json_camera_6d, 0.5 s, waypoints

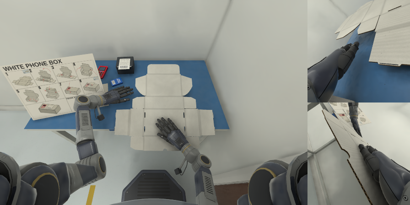R 81 178 730, -23 -14 96, -64 -72 -26, 29, tips 55 104 74, 27 144 96, 4 153 102, -17 145 97, -40 123 85. L -209 -3 795, 19 24 95, -78 63 0, 30, tips 56 -104 74, 27 -144 97, 4 -153 102, -18 -145 98, -39 -121 87. Base. Head 0 55. Camera 1445, 0 -57 -82
{"right": {"position": [0.081, 0.178, 0.730], "rotation": [-0.732, 0.676, -0.080, -0.639, -0.723, -0.261], "gripper": 0.029, "thumb": [0.055, 0.104, 0.074], "index": [0.027, 0.144, 0.096], "middle": [0.004, 0.153, 0.102], "ring": [-0.017, 0.145, 0.097], "little": [-0.040, 0.123, 0.085]}, "left": {"position": [-0.209, -0.003, 0.795], "rotation": [0.597, 0.740, -0.308, -0.779, 0.627, -0.002], "gripper": 0.030, "thumb": [0.056, -0.104, 0.074], "index": [0.027, -0.144, 0.097], "middle": [0.004, -0.153, 0.102], "ring": [-0.018, -0.145, 0.098], "little": [-0.039, -0.121, 0.087]}, "base": [0.000, 0.000, 0.000], "head": [-0.001, 0.959]}

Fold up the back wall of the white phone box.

{"right": {"position": [0.083, 0.175, 0.735], "rotation": [-0.731, 0.682, -0.030, -0.645, -0.705, -0.295], "gripper": 0.030, "thumb": [0.057, 0.103, 0.075], "index": [0.027, 0.143, 0.098], "middle": [0.004, 0.153, 0.102], "ring": [-0.017, 0.145, 0.097], "little": [-0.040, 0.122, 0.086]}, "left": {"position": [-0.136, -0.017, 0.810], "rotation": [0.476, 0.806, -0.352, -0.846, 0.529, 0.069], "gripper": 0.030, "thumb": [0.057, -0.103, 0.074], "index": [0.027, -0.144, 0.097], "middle": [0.004, -0.153, 0.102], "ring": [-0.018, -0.145, 0.098], "little": [-0.040, -0.123, 0.085]}, "base": [0.000, 0.001, 0.000], "head": [-0.001, 0.959]}
